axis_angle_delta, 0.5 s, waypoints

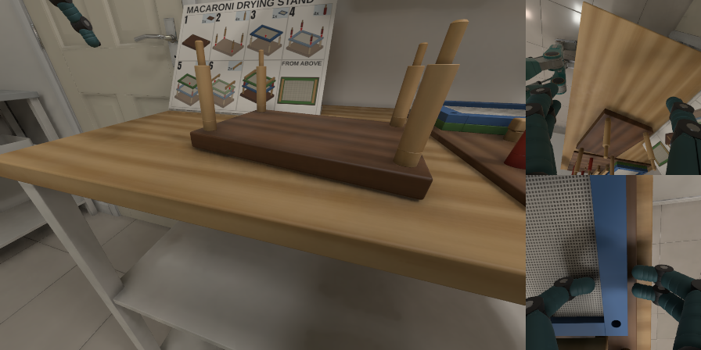R 574 -541 25, 8 1 -100, -23 -97 -3, 39, tips 0 -29 128, 12 28 131, -12 28 130. L 455 323 153, 2 -24 -97, 99 10 0, 126, tips 0 75 145, 12 -74 147, -12 -74 147. Base. Head 7 29. Camera 185 11 109, 87 10 -48, 12 -99 0

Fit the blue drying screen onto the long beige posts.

right position: 0.0 0.0 0.1; rotation: -0.48 0.87 -0.10 0.2; gripper: 3.1; thumb: 0.0 0.4 0.1; index: 0.0 -0.5 0.0; middle: 0.0 -0.5 0.0
left position: 0.0 0.0 0.0
base: 0.0 0.0 0.0
head: -0.1 -0.1
